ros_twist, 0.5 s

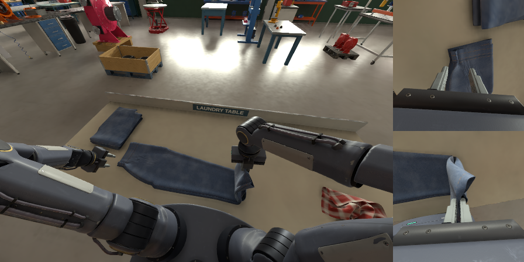R 324 -131 1077, 0 -18 -98, 1 -98 18, 7. L 294 544 943, 42 0 -91, 88 -26 41, 44. Base. Head 11 49. Camera 48 17 1582, 65 13 -75, 20 -98 0

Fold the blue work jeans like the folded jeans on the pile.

right_twist: {linear: {x: -0.001, y: -0.048, z: 0.009}, angular: {x: 0.07, y: 0.00, z: -0.01}}
right_gripper: {position: 0.005}
left_twist: {linear: {x: 0.000, y: -0.001, z: 0.001}, angular: {x: 0.00, y: 0.00, z: 0.00}}
left_gripper: {position: 0.044}
cmd_vel: {linear: {x: 0.000, y: 0.000}, angular: {z: 0.000}}
head: {pan: 0.00, tilt: 0.00}
